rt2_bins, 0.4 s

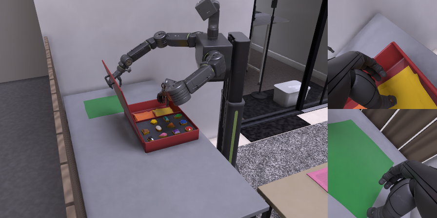R 676 -209 87, 1 0 -100, 93 36 1, 45, tips 13 10 104, 17 68 106, 3 68 105, -11 69 102, -23 70 92. L 338 41 71, 1 -1 -100, -35 94 -1, 37, tips 13 -15 105, 18 -64 105, 3 -65 105, -11 -65 103, -23 -66 92. Base. Camera 422 1612 951, -4 -86 -51, -100 6 -2

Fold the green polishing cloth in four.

0 129 127 125 130 127 126 111 128 128 128 128 128 128 128 128 128 128 128 128 128 128 128 145 116 148 128 128 154 109 128 128 128 128 128 128 128 128 128 128 128 128 128 126 128 128 128 128
